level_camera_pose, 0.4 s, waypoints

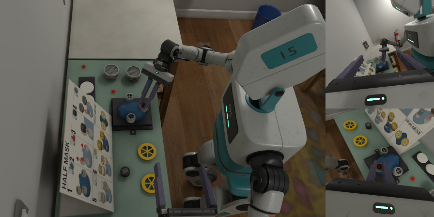R 53 1038 739, -33 78 -54, -85 0 52, 20. L 150 767 327, -12 7 99, 97 23 10, 128. Camera 1975, 11 82 57, 99 -13 0
R513760435467578446415500552020 L538692332488507599597523510128

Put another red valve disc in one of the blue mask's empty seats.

R510752441465578449418501557032
